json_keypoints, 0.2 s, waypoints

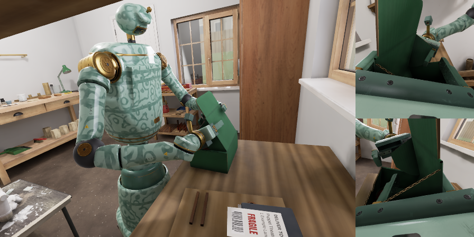R 467 -94 161, 28 96 0, 83 -24 50, 67. L 448 -26 185, 12 -99 11, -86 -15 -48, 110. Base. Camera 603 -768 427, -38 88 -30, 93 36 -11
{"right": {"points": [433.0, -209.1, 161.1, 430.5, -83.4, 138.9, 502.8, -104.3, 182.3]}, "left": {"points": [433.5, 92.5, 172.5, 391.7, -36.0, 154.0, 503.8, -15.9, 216.3]}, "base": [0.0, 0.0, 0.000]}

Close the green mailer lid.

{"right": {"points": [432.5, -208.0, 158.5, 433.6, -83.2, 139.5, 498.6, -102.4, 178.5]}, "left": {"points": [428.5, 139.0, 167.0, 386.6, 10.5, 148.6, 498.7, 30.6, 210.8]}, "base": [0.0, 0.2, 0.000]}
